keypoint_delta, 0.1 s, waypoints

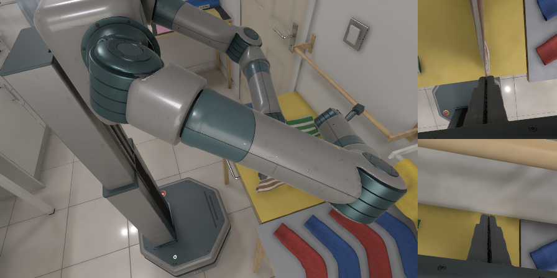R 477 731 524, 64 75 18, 29 -1 -96, 2. L 123 735 421, 0 100 0, 29 1 -96, 2. Base. Camera 1641, -7 77 63, 100 9 0

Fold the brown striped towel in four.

R501500500499501496497501504 L500500500499501505501501496 B500500500
